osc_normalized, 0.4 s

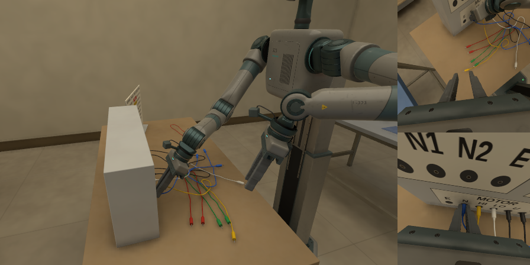R 740 160 77, 58 0 -82, 0 -100 0, 11. L 496 412 245, 29 -18 -94, -50 -86 1, 34. Base. Camera 825 902 646, -30 -87 -40, -95 32 1

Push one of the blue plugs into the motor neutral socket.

[0.000, -0.005, 0.000, -0.003, 0.001, -0.002, 0.59, 0.000, 0.000, 0.000, 0.000, 0.000, 0.000, 0.47, 0.000, 0.000, 0.000]
